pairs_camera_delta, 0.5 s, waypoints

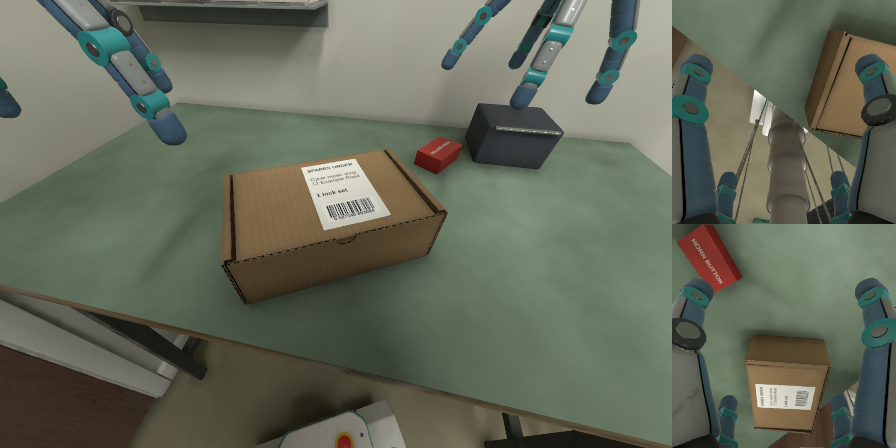R 195 -159 260, -10 66 74, -43 64 -63, 126, tips 0 -72 123, 73 0 123, 0 72 123, -73 0 123. L -174 -74 165, 0 69 72, 27 -70 66, 126, tips 0 73 123, 73 0 123, 0 -73 123, -72 0 123. Base. Head -16 46. Camera 1063, 0 -69 -72

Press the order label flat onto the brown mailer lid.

R: position x=+0 y=+0 z=+1 rotation rx=-0.1 ry=+0.1 rz=-0.1 thumb thumb_x=+0 thumb_y=+0 thumb_z=+0 index index_x=+0 index_y=+0 index_z=+0 middle middle_x=+0 middle_y=+0 middle_z=+0 ring ring_x=-1 ring_y=+0 ring_z=+0 | L: position x=-11 y=+0 z=-6 rotation rx=-0.5 ry=-0.3 rz=-1.1 thumb thumb_x=+0 thumb_y=-1 thumb_z=+0 index index_x=-1 index_y=+0 index_z=+0 middle middle_x=+0 middle_y=+1 middle_z=+0 ring ring_x=+0 ring_y=+0 ring_z=+0 | base forward=+0 left=+0 turn_left=+0.0 | head pan=+0.1 tilt=+0.0
